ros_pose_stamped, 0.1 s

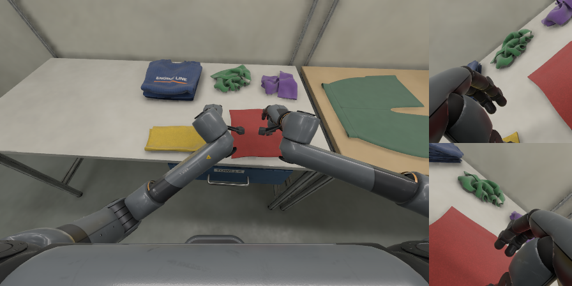R 542 -208 926, 24 0 -97, 97 -2 24, 51, tips 17 13 124, 27 81 125, 6 81 124, -16 81 121. L 549 -8 922, 23 -1 -97, -97 2 -23, 52, tips 17 -12 123, 27 -81 125, 6 -81 124, -16 -81 121. Base. Head 0 55. Camera 122 -1 1402, 57 0 -82, 0 -100 0
right_pose: {position: {x: 0.5423, y: -0.2075, z: 0.9260}, orientation: {x: 0.710, y: 0.693, z: 0.087, w: 0.085}}
right_gripper: {position: 0.0513}
right_thumb: {thumb_x: 0.0167, thumb_y: 0.0130, thumb_z: 0.1238}
right_index: {index_x: 0.0266, index_y: 0.0805, index_z: 0.1248}
right_middle: {middle_x: 0.0056, middle_y: 0.0810, middle_z: 0.1243}
right_ring: {ring_x: -0.0157, ring_y: 0.0813, ring_z: 0.1208}
left_pose: {position: {x: 0.5488, y: -0.0078, z: 0.9215}, orientation: {x: -0.694, y: 0.711, z: -0.084, w: 0.080}}
left_gripper: {position: 0.0517}
left_thumb: {thumb_x: 0.0170, thumb_y: -0.0124, thumb_z: 0.1234}
left_index: {index_x: 0.0266, index_y: -0.0805, index_z: 0.1246}
left_middle: {middle_x: 0.0056, middle_y: -0.0808, middle_z: 0.1243}
left_ring: {ring_x: -0.0156, ring_y: -0.0810, ring_z: 0.1212}
base: {forward: 0.0000, left: 0.0000, turn_left: 0.000}
head: {pan: -0.001, tilt: 0.959}

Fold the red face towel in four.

right_pose: {position: {x: 0.5616, y: -0.2406, z: 0.9157}, orientation: {x: 0.712, y: 0.695, z: 0.068, w: 0.067}}
right_gripper: {position: 0.0512}
right_thumb: {thumb_x: 0.0168, thumb_y: 0.0129, thumb_z: 0.1238}
right_index: {index_x: 0.0264, index_y: 0.0807, index_z: 0.1248}
right_middle: {middle_x: 0.0056, middle_y: 0.0807, middle_z: 0.1251}
right_ring: {ring_x: -0.0154, ring_y: 0.0815, ring_z: 0.1208}
left_pose: {position: {x: 0.5671, y: -0.0399, z: 0.9112}, orientation: {x: -0.696, y: 0.713, z: -0.066, w: 0.061}}
left_gripper: {position: 0.0521}
left_thumb: {thumb_x: 0.0171, thumb_y: -0.0121, thumb_z: 0.1234}
left_index: {index_x: 0.0264, index_y: -0.0807, index_z: 0.1246}
left_middle: {middle_x: 0.0056, middle_y: -0.0809, middle_z: 0.1243}
left_ring: {ring_x: -0.0154, ring_y: -0.0812, ring_z: 0.1212}
